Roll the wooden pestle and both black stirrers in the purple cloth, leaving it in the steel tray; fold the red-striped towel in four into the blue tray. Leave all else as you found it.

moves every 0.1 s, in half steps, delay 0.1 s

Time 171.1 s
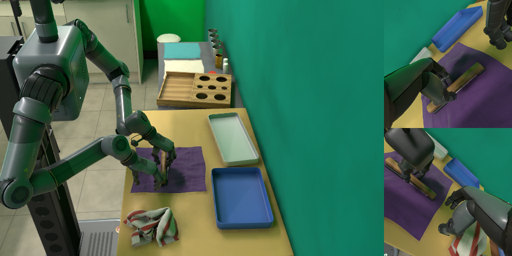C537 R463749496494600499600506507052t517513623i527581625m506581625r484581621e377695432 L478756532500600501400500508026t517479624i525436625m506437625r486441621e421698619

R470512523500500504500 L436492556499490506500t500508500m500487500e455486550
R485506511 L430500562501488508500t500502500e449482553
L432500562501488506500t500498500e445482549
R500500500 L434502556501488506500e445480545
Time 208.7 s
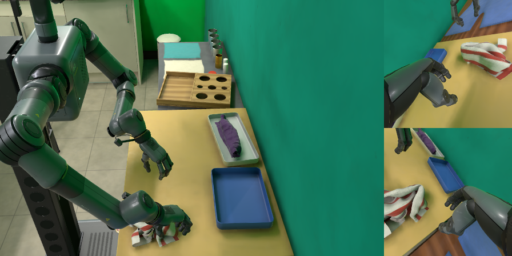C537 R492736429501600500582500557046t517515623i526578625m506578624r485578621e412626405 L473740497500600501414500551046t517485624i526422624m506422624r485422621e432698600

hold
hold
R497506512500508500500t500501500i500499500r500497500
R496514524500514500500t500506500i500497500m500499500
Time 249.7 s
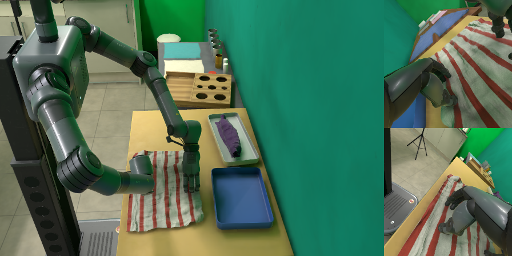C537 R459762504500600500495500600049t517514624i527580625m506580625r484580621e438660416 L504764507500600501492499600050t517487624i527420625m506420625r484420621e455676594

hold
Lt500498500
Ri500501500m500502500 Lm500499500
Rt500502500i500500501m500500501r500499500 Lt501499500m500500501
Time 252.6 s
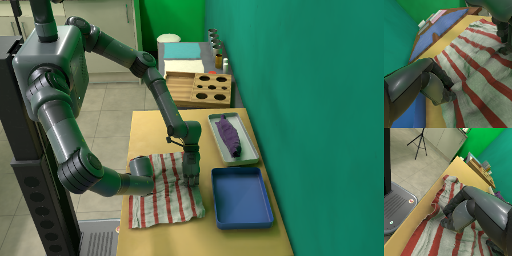C537 R459764504500600501495499600006t516526624i524549624m506548625r487548621e438662417 L504764506500600501492499600008t517475624i524451624m506451624r487452621e455676593

Rt501513497i500495498m500496498 Lm500503499
R500500500t501511497 Lt501491498i499506498
Lt501490497m500503499
Li499507497
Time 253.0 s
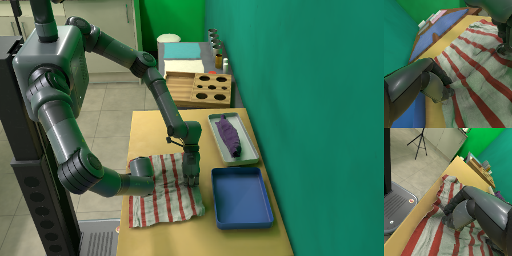C537 R459764504500600500495500600000t517532623i524548624m506547624r487548621e438661416 L504764506500600501492499600000t517468623i524452624m506453624r487452621e455676593

Rt501511497i500495498 Lt501489497
hold
R500496500 L500496500
R500484498 L502484498e508486505
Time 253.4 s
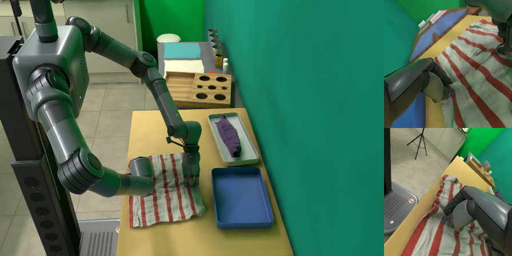C537 R459763504500600500495500600000t517533623i524548624m506547624r487548621e438661416 L504764506500600501492499600000t517467623i524452624m506453624r487452621e455676593

R503466494 L505464494e513478509
R505444488 L505442488e513470515
R505426486 L505424486e517464516
R508416485 L507416487e517460516
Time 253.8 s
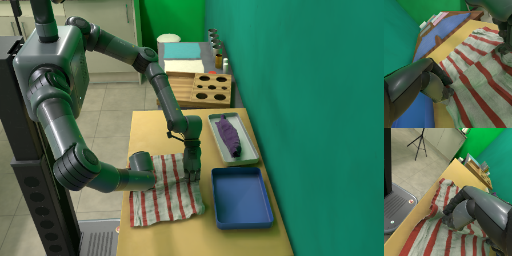C537 R460754502500600500495500600000t517533623i524548624m506547624r487548621e437656414 L505755505500600501491499600000t516467623i524452624m506453624r487452621e457672596

R506416484 L507414487e515460513
R506414484 L508412485498500500500e515458510
R508414485500498502500 L508412485
R508416485 L508414485
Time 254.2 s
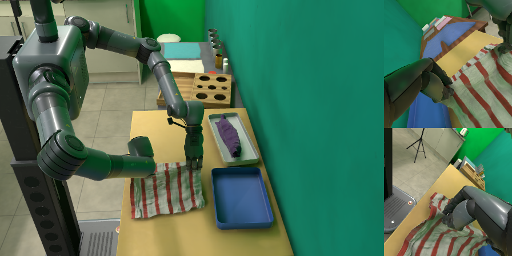C537 R462735499500600500495500600000t517533623i524548624m506547624r487548621e432642410 L507736502500600500491500600000t516467623i524452624m506453624r487452621e461663599

R508416485 L509414487
R506414484 L507414487
R506416484 L507416487e510456499
R505422486 L507420487
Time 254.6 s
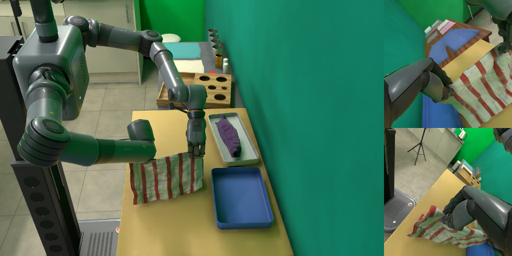C537 R463716495500600500494500600000t517533623i524548624m506546624r487548621e425630407 L509717498500600500491500600000t516467623i524452624m506453624r487452621e463654599

R505432488 L507430489
R505454492 L505454492
R505474494 L502474496
L502490498
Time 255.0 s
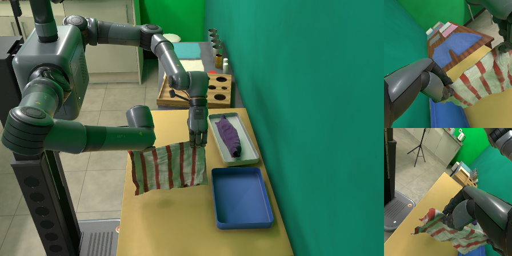C537 R464703493500600500494500600000t517533623i524548624m506546624r487548621e418621407 L510704496500600500491500600000t516467623i524452624m506453624r487452621e465647598

R500498500 L500498500
hold
hold
R500502500 L500502502
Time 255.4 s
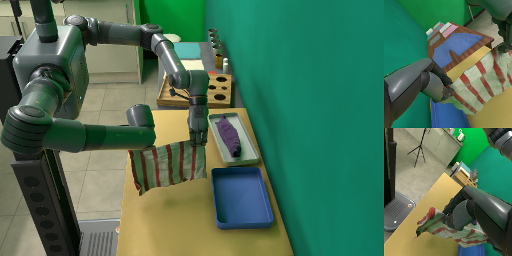C537 R464702493500600500494500600000t517533623i524548624m506546624r487548621e417621407 L510703496500600500491500600000t516467623i524452624m506453624r487452621e465647598

R500514502 L500512502
R499528506 L500528504
R499546512 L499548512498500500500
R498560522 L500560522
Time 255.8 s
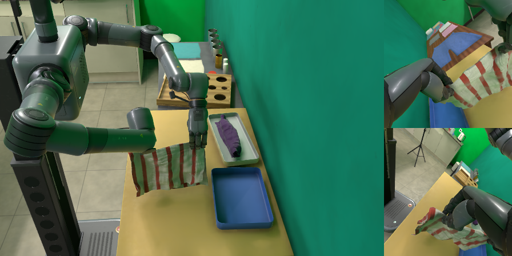C537 R464707493500600500494500600000t517533623i524548624m506546624r487548621e419623407 L510707497500600500491500600000t516467623i524452624m506453624r487452621e465648598

R498564538 L498564540496498500500e487528533
R497562552e561552514 L495562554492498499500e481528548
R496560560 L494560562490500499500
R494558562498500498500 L494558564490500499500
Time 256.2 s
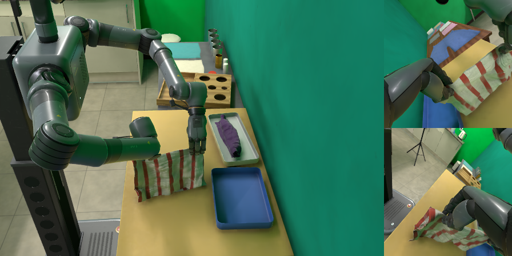C537 R463721502499600500494500600000t517533623i524548624m506546624r487548621e430633409 L509721506501600495490505599000t516467623i524452624m506453624r487452621e462655605

R494558560 L494560564492500499500
R496556558 L494560560492500499500
R496558558 L496558560492500499500
R494558560 L496558562492500499500
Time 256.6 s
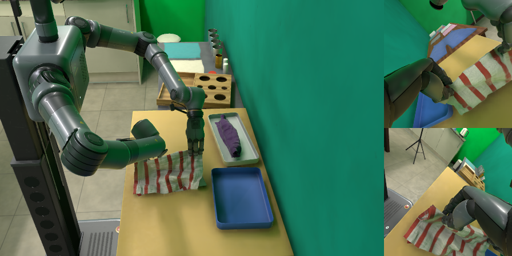C537 R462734516500600500494500600000t517533623i524548624m506546624r487548621e443645416 L508734519501599488490512599000t516467623i524452624m506453624r487452621e455663616

R496556560 L494558562492500499500e469528529
R494558560 L494560564492500499500e467530527
R496556558 L496558560490500499500e466534521
R494556558 L494558560492500499500
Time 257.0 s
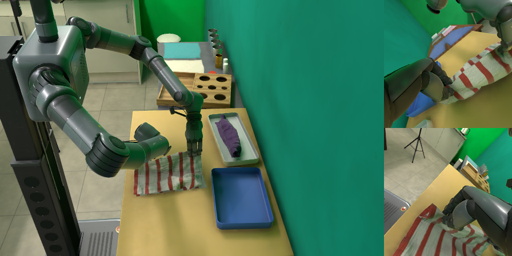C537 R461747529500600500494500600000t517533623i524548624m506546624r487548621e454657427 L507747533502598482491519598000t516467623i524452624m506453624r487452621e448670623

R495556556 L494556558492500499500
R495554554 L495554556492500499500
R498540542 L496542544494500499500
R497526526e509518531 L497528528
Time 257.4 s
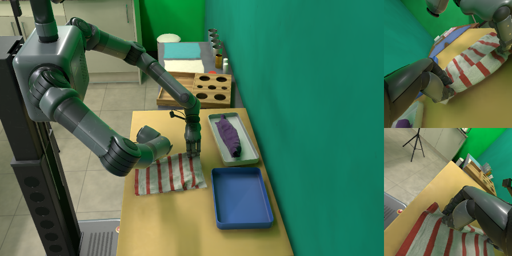C537 R460759541500600500494500600000t517533623i524548624m506546624r487548621e459668439 L506759545502597475491525596000t516467623i524452624m506453624r487452621e440678625

R499512512 L499512512
L500502502500500500500
hold
hold
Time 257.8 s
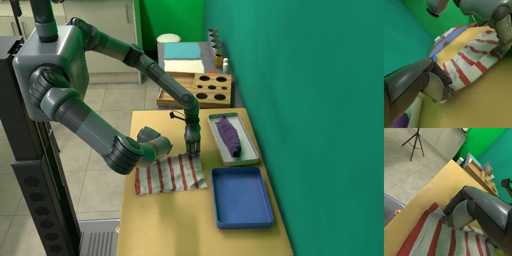C537 R460761543500600500494500600000t517533623i524548624m506546624r487548621e460670443 L506762547502597474491526596000t516467623i524452624m506453624r487452621e438680625

hold
Re523474516
Re543448534
R502498502e546438543
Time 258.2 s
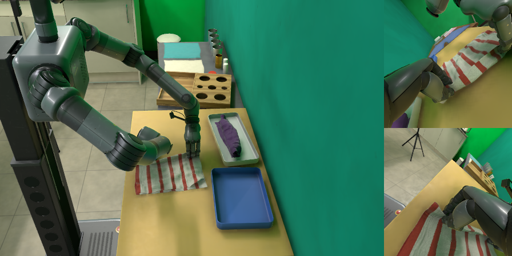C537 R460761543500600500494500600000t517533623i524548624m506546624r487548621e462668445 L506761547502597474491526596000t516467623i524452624m506453624r487452621e438680625

Re542440548
Re537442552
Re531446553
Re522458546
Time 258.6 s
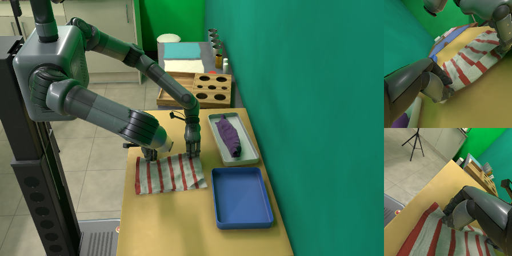C537 R460761543500600500494500600000t517533623i524548624m506546624r487548621e471655455 L506762547502597474491526596000t516467623i524452624m506453624r487452621e438680625

Re511476529
R498500500
hold
L500500500
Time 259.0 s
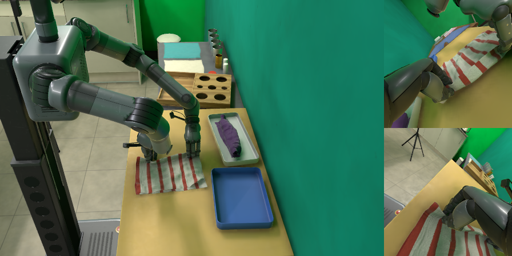C537 R460761543500600499494501600000t517533623i524548624m506546624r487548621e474648462 L506762547502597474491526596000t516467623i524452624m506453624r487452621e438680625

hold
R498500502
hold
R500498502e492516477
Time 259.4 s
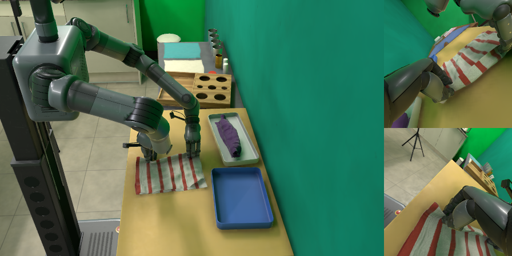C537 R460761543500600499494501600000t517533623i524548624m506546624r487548621e475648462 L506762547502597474491526596000t516467623i524452624m506453624r487452621e438680625

R500498500502500500500e489520467
R502500498e494510481
Re495508487
hold
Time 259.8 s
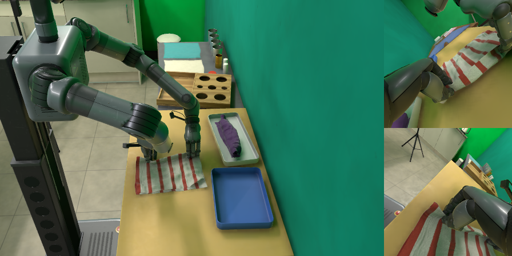C537 R460761544500600501494499600000t517533623i524548624m506546624r487548621e473651458 L506762547502597474491526596000t516467623i524452624m506453624r487452621e438680625

Re494506483
Rt501506498i500500501m500503500r500505501e494504483 Lt501494498i500501499m500497500r500495501
R500498500t500492501i501516503m500513502r499517502e496502483 L500498500t501507500i501484502m500487501r498480502
Rt500480501i503528502m500530502r498527501e495504485 Lt500520501i503470502m500470502r497468502
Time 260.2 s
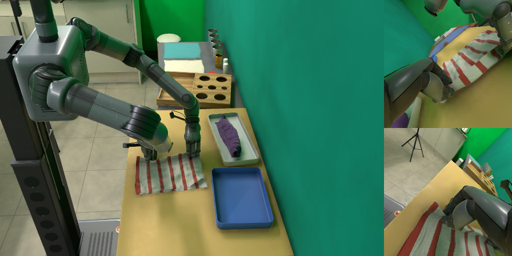C537 R460761544500600500494500600000t517534623i524549624m506548624r487550621e472652457 L506762547502597474491526596000t517466623i524451624m506452624r487450621e438680625

Rt500477501i503530500m500534501r498527500e499496492 L500498500t500523501i503468501m500466502r497470499
R500498502t500483500m500524499e502490496 L500498500i502479499m500477499r498482498
Ri501512499r499509499e502492498 L500498500i501490499m500489499r499492498
Rm500503499r499506499e501494494 L500498500m500497499
